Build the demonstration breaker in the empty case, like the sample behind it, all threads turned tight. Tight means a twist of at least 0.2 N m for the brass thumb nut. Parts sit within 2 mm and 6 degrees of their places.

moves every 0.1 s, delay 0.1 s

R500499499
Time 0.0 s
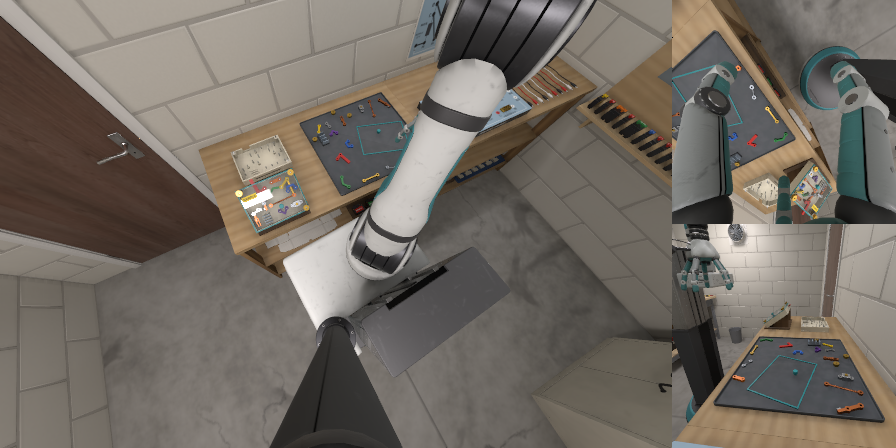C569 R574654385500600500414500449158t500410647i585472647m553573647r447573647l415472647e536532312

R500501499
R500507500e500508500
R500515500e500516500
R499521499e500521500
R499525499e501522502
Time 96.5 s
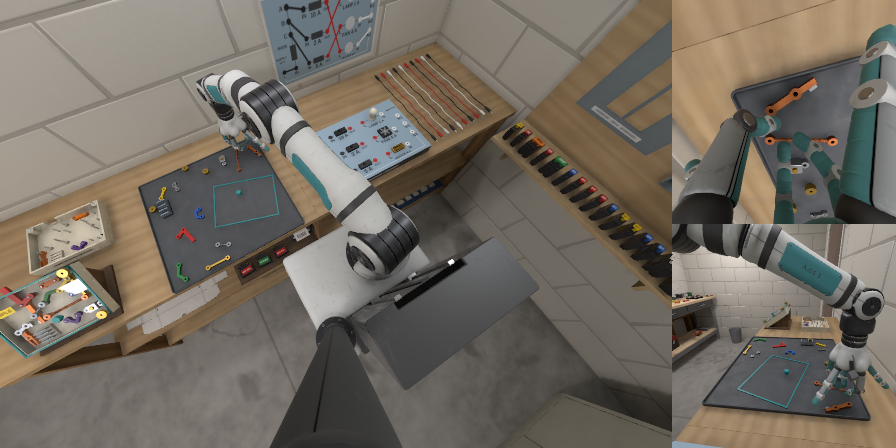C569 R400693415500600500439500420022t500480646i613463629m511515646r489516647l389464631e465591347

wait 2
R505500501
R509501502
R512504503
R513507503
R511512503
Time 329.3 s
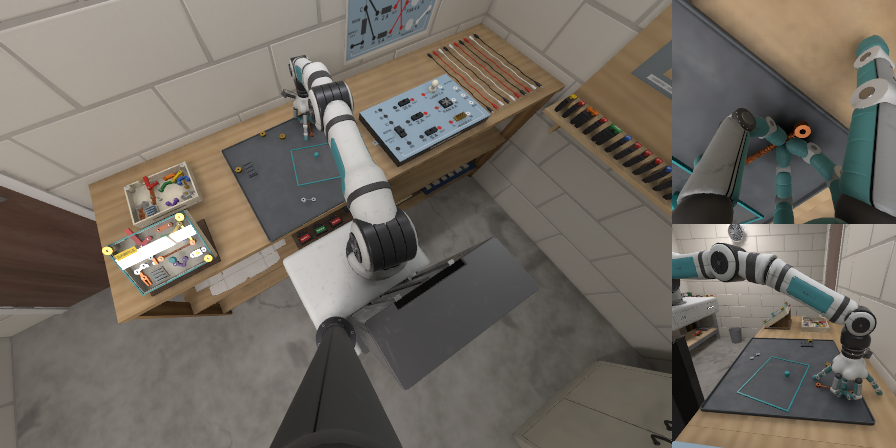C569 R466704459500600500596500526004t500491632i605466636m506508633r493509633l399468640e496603368

R512471501501511500500i494502504
R521475501501519500500i494502504m495494494l499500499
R529481503501528501500i493502504
R537487504501535502500i494502504
R541492505501540502500
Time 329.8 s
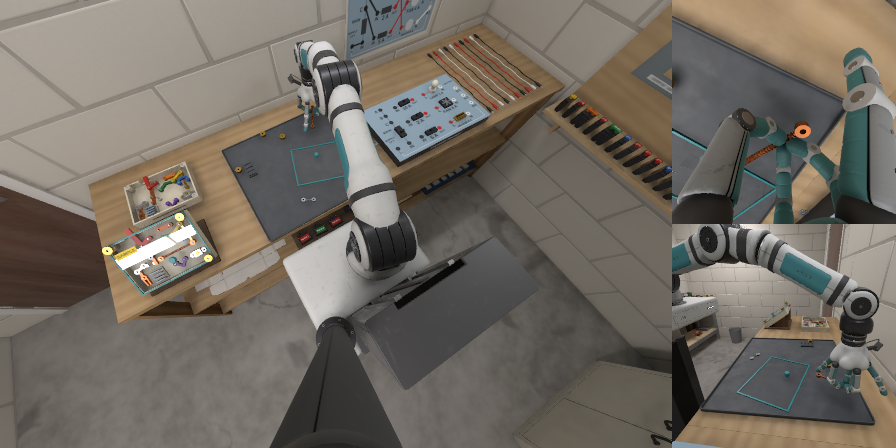C569 R476692460499600502600501491004t500491632i595469642m506508633r493509632l404469642e503590367

R543495505501543502500i496501502
R541498505502541502500i499501500r505493494
R538499504501536502500
R534498503501530502500i499501500
R528498503501522501500i497501501
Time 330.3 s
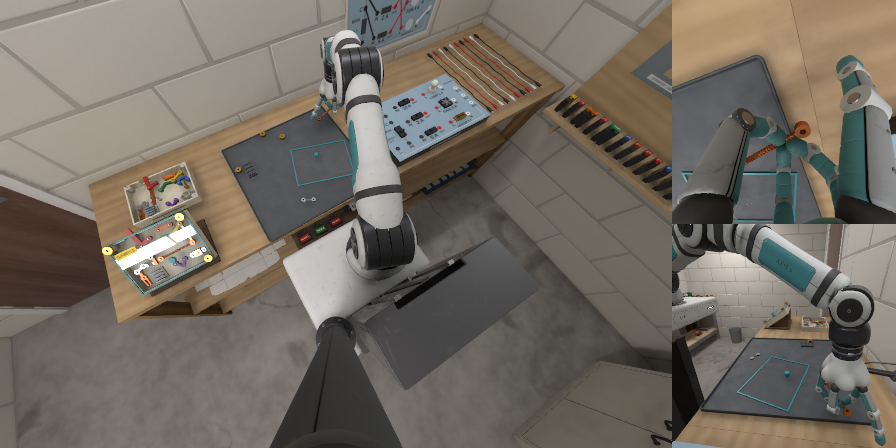C569 R498691463498600506567506426004t500491632i592470644m506508633r493509633l404469643e513585368

R521499502501514500500
R512500500500508500500
R505499499
R501498499500501500500
hold
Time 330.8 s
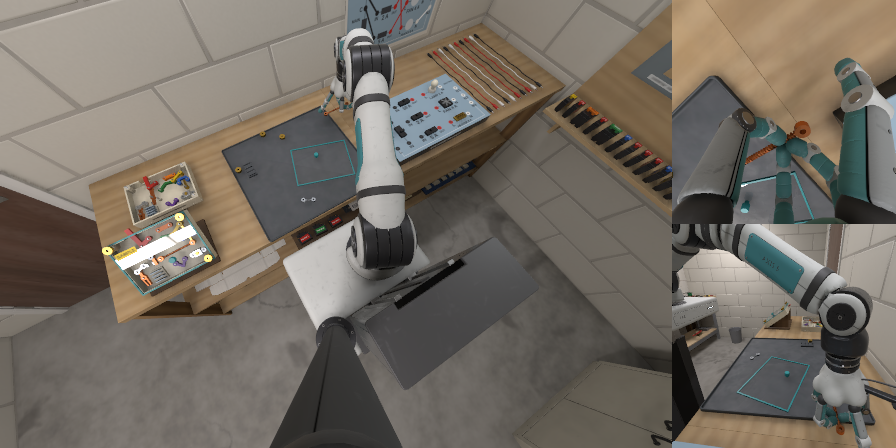C569 R505691465498600507551507414004t500491632i589471645m506508633r493509633l405469643e515585368

hold
R500499499
B500502500
B500506500
Rt500506496r506493493 B500511500
B500518500
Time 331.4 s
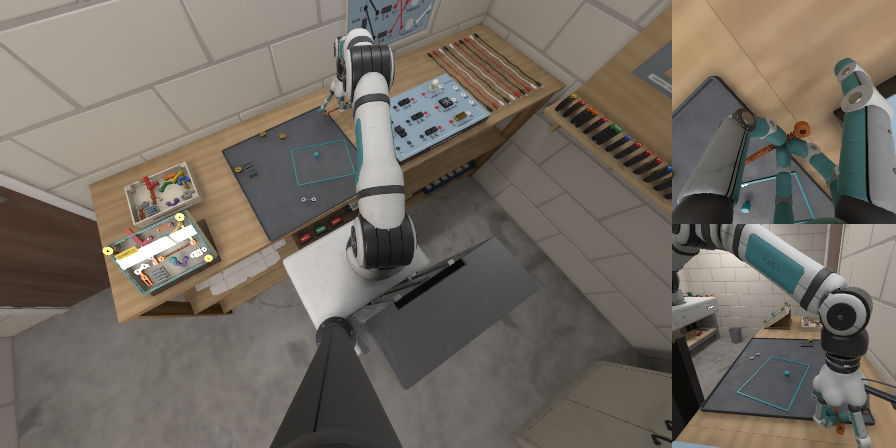C569 R505691464498600507551507414004t500491632i589471645m506508633r493509632l405469643e514585367

B500524500
B500530500
B500535500
B500540500
B500545500
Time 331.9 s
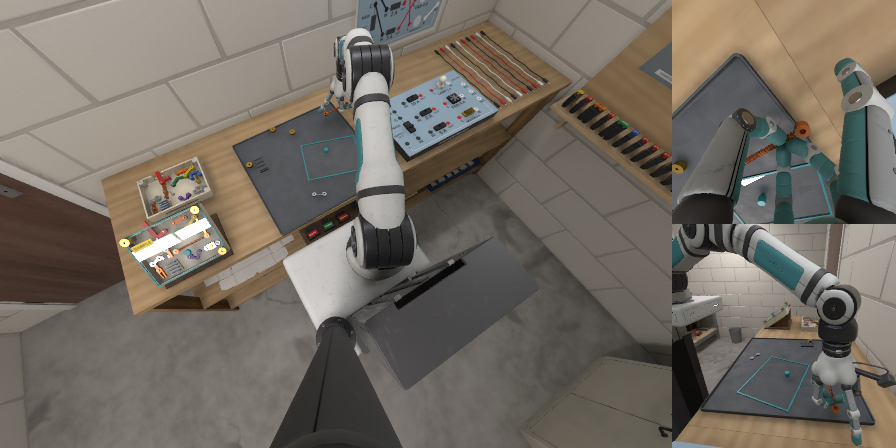C569 R505691464498600507551507414004t500491632i589471645m506508633r493509632l405469643e513585366

B500550500
B500554500
B501558500
B501561500
B500564500
